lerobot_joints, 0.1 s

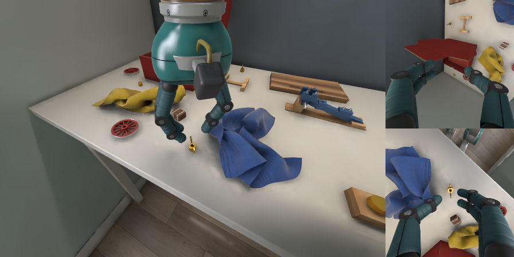R joints 87 21 -78 98 81 -85 -23, 348 64 58, -1 -1 -100, -46 89 0, 29, tips 0 -24 146, 12 22 147, -12 22 147. L joints 108 61 -70 119 -106 87 -107, 495 114 341, 64 -1 -77, -76 16 -63, 56, tips 0 37 146, 12 -35 147, -12 -36 147. Torso joints 485. Base. Head 15 45. Camera 187 21 224, 68 18 -71, 26 -97 0
{"right_j1.pos": 87.2, "right_j2.pos": 20.8, "right_j3.pos": -78.4, "right_j4.pos": 98.1, "right_j5.pos": 80.7, "right_j6.pos": -85.5, "right_j7.pos": -22.6, "right_grip.pos": 23, "right_thumb_x.pos": 0.0, "right_thumb_y.pos": -23.6, "right_thumb_z.pos": 145.5, "right_index_x.pos": 11.5, "right_index_y.pos": 22.3, "right_index_z.pos": 146.7, "right_middle_x.pos": -11.5, "right_middle_y.pos": 22.2, "right_middle_z.pos": 146.7, "left_j1.pos": 107.8, "left_j2.pos": 61.5, "left_j3.pos": -70.3, "left_j4.pos": 118.7, "left_j5.pos": -106.1, "left_j6.pos": 86.6, "left_j7.pos": -106.9, "left_grip.pos": 44, "left_thumb_x.pos": 0.0, "left_thumb_y.pos": 37.1, "left_thumb_z.pos": 145.9, "left_index_x.pos": 11.5, "left_index_y.pos": -35.5, "left_index_z.pos": 146.6, "left_middle_x.pos": -11.5, "left_middle_y.pos": -35.6, "left_middle_z.pos": 146.5, "t1.pos": 485.4, "forward.pos": 0.0, "left.pos": 0.0, "turn_left.pos": 0.0, "pan.pos": 15.1, "tilt.pos": 45.1}

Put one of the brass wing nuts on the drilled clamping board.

{"right_j1.pos": 85.5, "right_j2.pos": 20.4, "right_j3.pos": -79.7, "right_j4.pos": 97.5, "right_j5.pos": 78.6, "right_j6.pos": -83.9, "right_j7.pos": -22.8, "right_grip.pos": 23, "right_thumb_x.pos": 0.0, "right_thumb_y.pos": -24.1, "right_thumb_z.pos": 145.9, "right_index_x.pos": 11.5, "right_index_y.pos": 22.0, "right_index_z.pos": 146.7, "right_middle_x.pos": -11.5, "right_middle_y.pos": 22.8, "right_middle_z.pos": 147.0, "left_j1.pos": 107.8, "left_j2.pos": 61.5, "left_j3.pos": -70.2, "left_j4.pos": 118.7, "left_j5.pos": -106.1, "left_j6.pos": 86.6, "left_j7.pos": -106.8, "left_grip.pos": 44, "left_thumb_x.pos": 0.0, "left_thumb_y.pos": 36.8, "left_thumb_z.pos": 145.8, "left_index_x.pos": 11.5, "left_index_y.pos": -35.5, "left_index_z.pos": 146.6, "left_middle_x.pos": -11.5, "left_middle_y.pos": -35.4, "left_middle_z.pos": 146.5, "t1.pos": 485.3, "forward.pos": 0.0, "left.pos": 0.0, "turn_left.pos": 0.0, "pan.pos": 15.2, "tilt.pos": 45.0}
